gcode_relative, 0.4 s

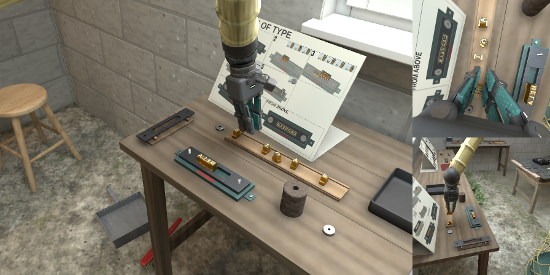R 846 -346 851, 5 -18 -98, -98 19 -9, 15. Base. Camera 150 -764 1416, 62 50 -61, 63 -77 0

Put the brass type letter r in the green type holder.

G91 G1 X-83.9 Y-17.6 Z6.3 A0.0 B-1.7 C6.6 S0.1
